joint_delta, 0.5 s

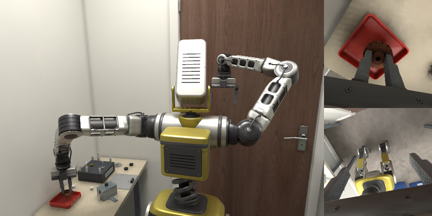R joints 148 32 -106 101 -40 98 -115, 322 -113 465, 0 0 -100, 0 -100 0, 110. L joints 75 140 -118 98 -81 51 -17, -23 611 60, 0 0 -100, 53 -85 0, 23. Torso joints 444. Base. Camera -868 -159 707, 93 29 -23, 29 -96 -2

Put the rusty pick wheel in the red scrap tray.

R500500500500500500500500 L483497485487525475486477 B500500500
